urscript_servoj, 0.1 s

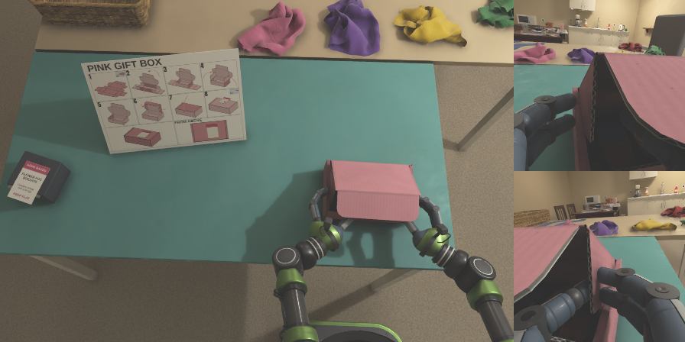R joints -2 -12 72 106 -54 -28, 519 -91 106, 96 23 -14, 23 -97 0, 0, tips 0 -10 144, 12 5 145, -12 5 146. L joints 7 -10 70 98 -64 -25, 524 125 106, 95 -27 -14, -27 -96 0, 43, tips 0 29 145, 12 -30 146, -12 -31 146. Torso joints 774. Base. Camera 132 321 1309, 36 2 -93, 4 -100 0
servoj([-0.0399, -0.2017, 1.2495, 1.8434, -0.9405, -0.4877]) # right
rq_move(255) # right
set_thumb([0.000, -0.010, 0.144]) # right
set_index([0.012, 0.005, 0.145]) # right
set_middle([-0.012, 0.005, 0.146]) # right
servoj([0.1295, -0.1727, 1.2273, 1.7104, -1.1144, -0.4294]) # left
rq_move(169) # left
set_thumb([0.000, 0.029, 0.145]) # left
set_index([0.012, -0.030, 0.146]) # left
set_middle([-0.012, -0.031, 0.146]) # left
set_torso([0.774])
set_base([0.000, 0.000, 0.0000])

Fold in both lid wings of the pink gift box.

servoj([-0.0397, -0.2000, 1.2475, 1.8365, -0.9419, -0.4796]) # right
set_thumb([0.000, 0.008, 0.136]) # right
set_index([0.012, -0.008, 0.139]) # right
set_middle([-0.012, -0.009, 0.138]) # right
servoj([0.1297, -0.1744, 1.2297, 1.7102, -1.1144, -0.4287]) # left
rq_move(172) # left
set_index([0.012, -0.029, 0.146]) # left
set_middle([-0.012, -0.029, 0.147]) # left
set_base([0.000, 0.000, 0.0001])
